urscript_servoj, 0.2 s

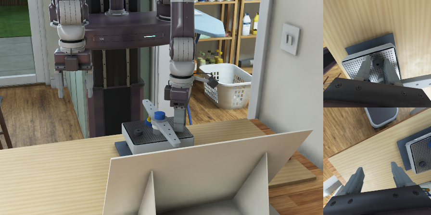R joints 4 15 37 102 0 26 9, 398 -216 1085, 0 0 -100, 22 97 0, 70. L joints -16 46 29 73 0 30 -101, 494 67 993, 1 0 -100, 89 -45 1, 33. Torso joints 892. Base. Camera 1502 -314 1519, -87 28 -40, 30 95 2
servoj([0.0778, 0.2611, 0.6525, 1.7801, -0.0056, 0.4467, 0.1539]) # right
rq_move(65) # right
servoj([-0.2766, 0.8041, 0.5132, 1.2822, -0.0070, 0.5293, -1.7599]) # left
rq_move(165) # left
set_torso([0.892])
set_base([0.000, 0.000, 0.0000])

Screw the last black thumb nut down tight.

servoj([-0.2798, 0.8094, 0.5121, 1.2756, -0.0159, 0.5358, -1.2519]) # left
